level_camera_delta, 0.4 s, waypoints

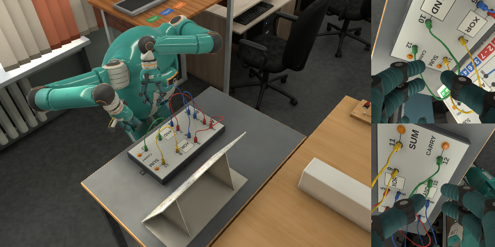R -248 873 856, 21 94 27, -92 10 38, 17, tips 0 -17 145, 12 17 147, -12 17 147. L -176 868 987, 2 93 -38, 95 -14 -28, 17, tips 0 17 145, 12 -17 146, -12 -17 146. Base. Camera 1109, -4 71 70, 100 5 0

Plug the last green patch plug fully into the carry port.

R500479498497498502501t500500500i500500500m500500500 L499479499504502501501t500500500i500500500m500500500 B500500500
